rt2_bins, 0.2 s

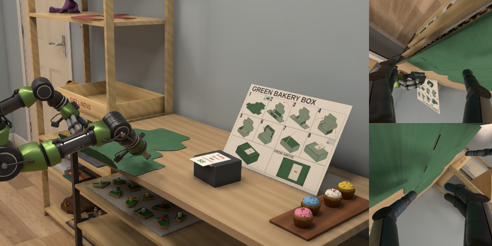R 615 -167 68, 54 75 -38, -45 64 63, 55, tips 0 -37 146, 12 35 146, -12 35 146. L 524 15 77, 29 -65 -70, 75 61 -25, 126, tips 0 75 145, 12 -73 147, -12 -74 147. Base. Camera -259 -1477 614, 62 74 -28, 77 -64 1

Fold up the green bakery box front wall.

0 164 125 121 136 139 153 144 128 128 128 128 128 128 128 128 128 109 124 130 100 126 149 0 128 128 128 128 128 128 128 128 128 128 128 128
